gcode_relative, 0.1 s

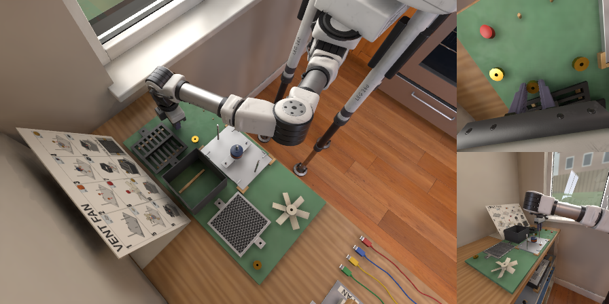R 709 -238 852, 1 -1 -100, 15 99 -1, 24. Base. Camera 896 201 1625, -29 -27 -92, -71 70 2

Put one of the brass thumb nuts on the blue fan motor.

G91 G1 X-0.3 Y6.9 Z14.1 A0.0 B0.0 C3.1 S0.0
